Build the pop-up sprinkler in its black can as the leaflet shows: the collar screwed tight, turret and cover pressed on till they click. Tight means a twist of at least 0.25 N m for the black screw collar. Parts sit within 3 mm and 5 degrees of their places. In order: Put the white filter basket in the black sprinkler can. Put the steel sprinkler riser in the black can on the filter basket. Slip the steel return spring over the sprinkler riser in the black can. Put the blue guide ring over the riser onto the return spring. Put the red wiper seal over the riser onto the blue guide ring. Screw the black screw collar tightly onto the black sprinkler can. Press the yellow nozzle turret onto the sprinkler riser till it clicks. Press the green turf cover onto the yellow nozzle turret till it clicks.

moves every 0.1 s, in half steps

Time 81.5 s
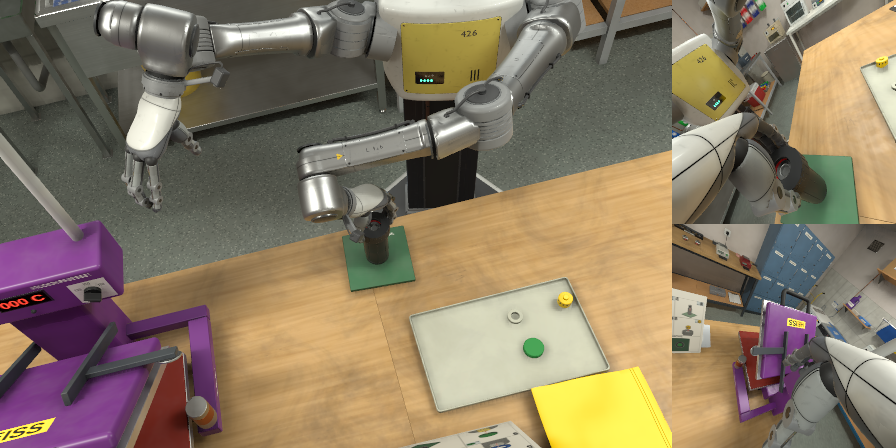C556 R407703412500600500447500415103t509490633i525612635m507613635r489613631e399706498 L483793439500600500429500430059t512487634i527413635m507411635r489454560e540730459

L497496509500502500500t503463491
Lt503463491
Lt502468494i498516498m500517497
L497496509500500500500t501486499i499507500m500507499
Lt500501500i499500500m499500500
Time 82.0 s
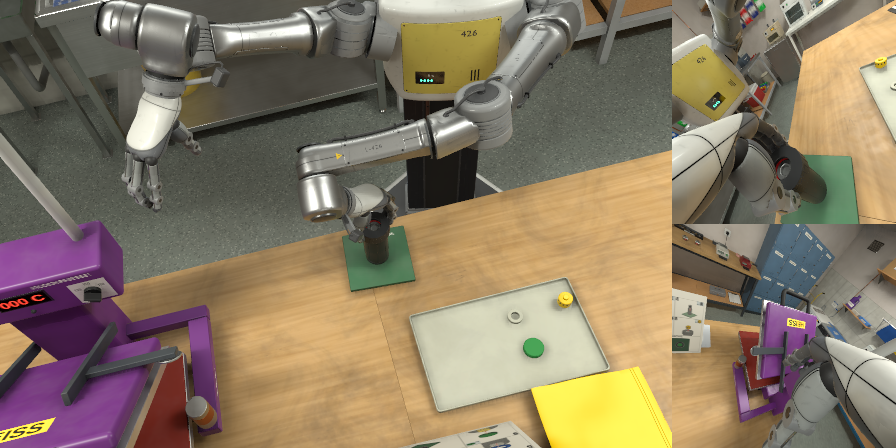C556 R407703412500600500447500415103t509490633i525612635m507613635r489613631e399706498 L483793439500600500428500430059t512487634i527413636m508411636r489453560e540729459

L500498510500498500500i499500500m499500500
Lt500501500i499500500m499500500
L500498507500498500500i500500499m500499500
L501498504500496500500t500501500i500498500m500498500
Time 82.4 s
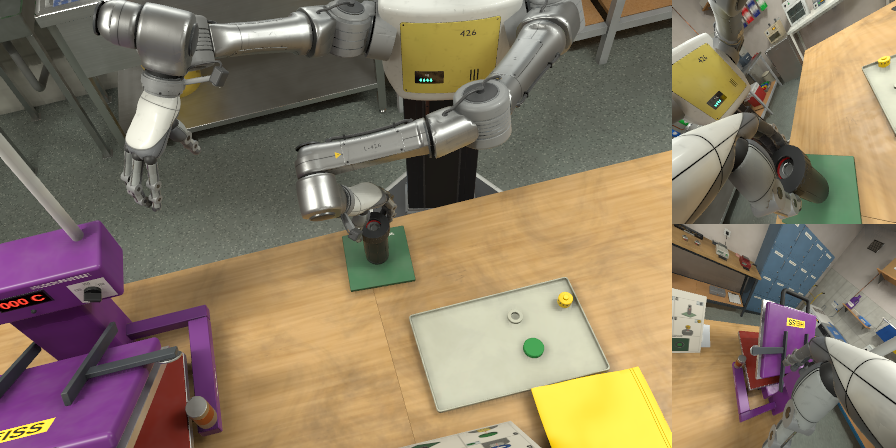C556 R406703412500600500447500415103t509490633i525612635m507613635r489613631e399706498 L483792440500600500429500429064t512490634i527411636m506410636r489453560e539729459

L502496503500488500500t499505500i500495500m500494500r500501502
L502496503500474500500t499507500i499491500m500491500r500502506
L502498503500448500500t499505500i499493500r500503507e517502493
L504498502498420501500t500502500i499497500m500497500r500502507
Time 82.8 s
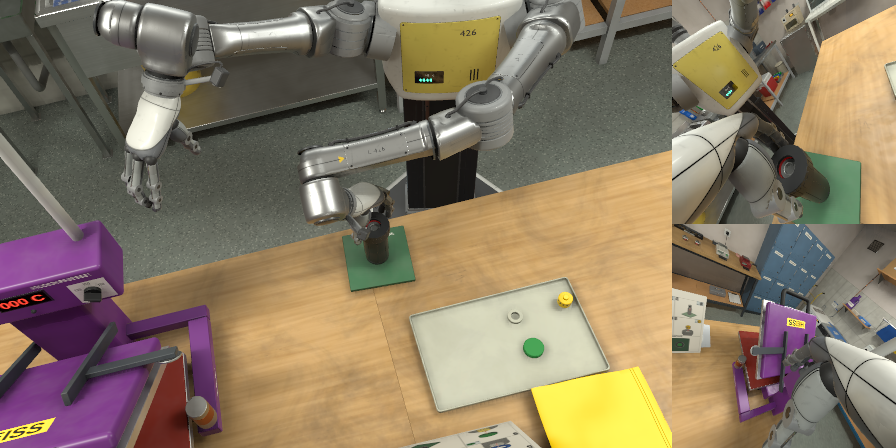C556 R407703412500600500447500415103t509490633i525612635m507613635r489613631e399706498 L482792440501600500445500416078t511496634i526402636m506401636r489456566e542729458

L506498501499406503500m500501500r500501505e565492467
L507498503501402502500t500499500i500501500m500502500
L504496502501400502500r500500502
L502496503501400502500
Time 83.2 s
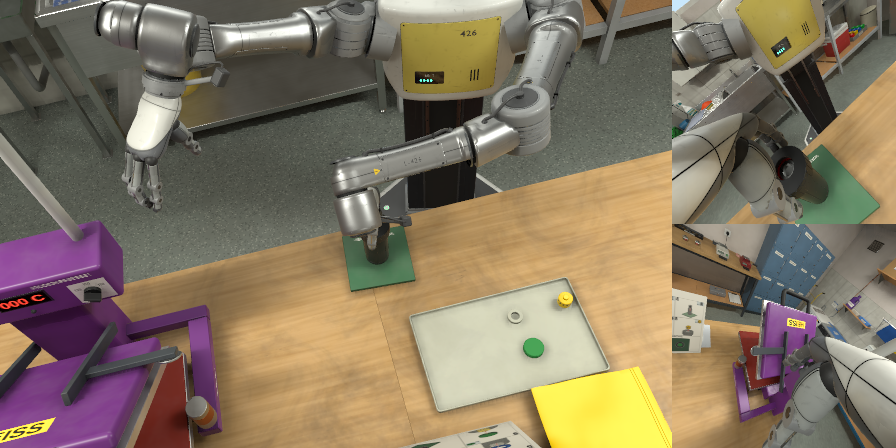C556 R407703412500600500447500415103t509490633i525612635m507613635r489613631e399706497 L483792440501600499512499401077t511496634i526402636m506402636r489457571e558726451

L502496503501400504500
L504496502501400504500
L504496502501402504500e577438503
L503498505499402503500
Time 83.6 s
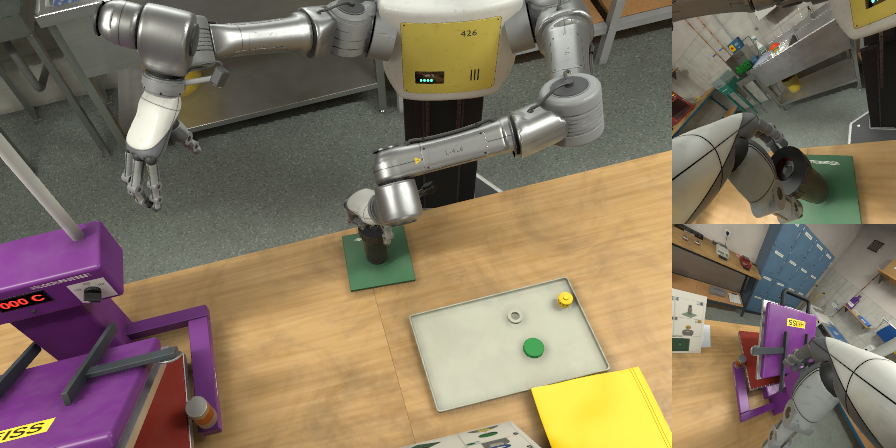C556 R407703412500600500447500415103t509490633i525612635m507613635r489613631e399706498 L483792440501600500575499434077t511496634i526403636m506402636r489457571e577716448

L502498503499400503500
L502498506499402503500
L502496506499414503500
L503494505497430502500
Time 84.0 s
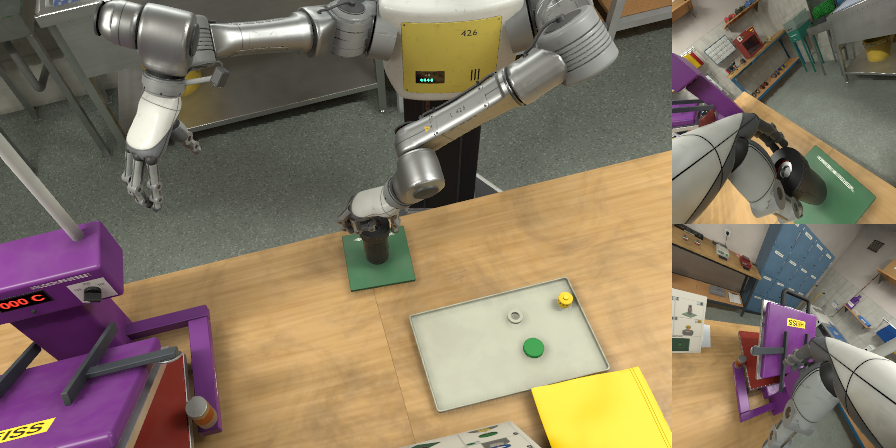C556 R407703412500600500447500415103t509490633i525612635m507613635r489613631e399706498 L482793440501600501600499497077t511496634i526403636m506403636r489457571e572689462

L504496499497456502500
hold
hold
hold
